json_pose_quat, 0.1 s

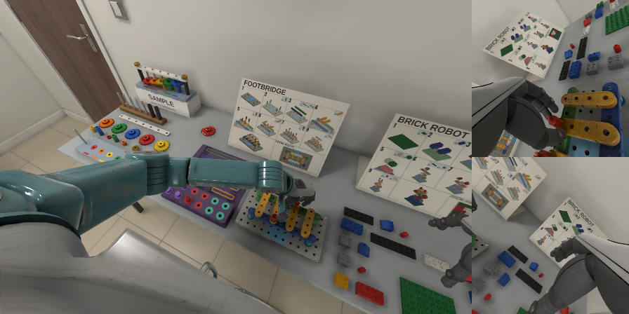R 383 -294 253, 0 0 -100, 100 0 0, 96, tips 15 -12 123, 21 106 124, 4 106 125. L 450 -21 97, 5 -5 -100, -70 71 -7, 27, tips 15 -26 124, 24 -68 125, 6 -68 125. Base. Camera 110 33 669, 58 28 -77, 43 -90 0
{"right": {"position": [0.383, -0.294, 0.253], "rotation": [0.000, -0.707, -0.707, 0.000], "gripper": 0.096, "thumb": [0.015, -0.012, 0.123], "index": [0.021, 0.106, 0.124], "middle": [0.004, 0.106, 0.125]}, "left": {"position": [0.450, -0.021, 0.097], "rotation": [0.014, -0.377, 0.925, -0.035], "gripper": 0.027, "thumb": [0.015, -0.026, 0.124], "index": [0.024, -0.068, 0.125], "middle": [0.006, -0.068, 0.125]}, "base": [0.000, 0.000, 0.000]}

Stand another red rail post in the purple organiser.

{"left": {"position": [0.450, -0.021, 0.096], "gripper": 0.026, "thumb": [0.015, -0.028, 0.124], "index": [0.024, -0.066, 0.125], "middle": [0.006, -0.066, 0.125]}}
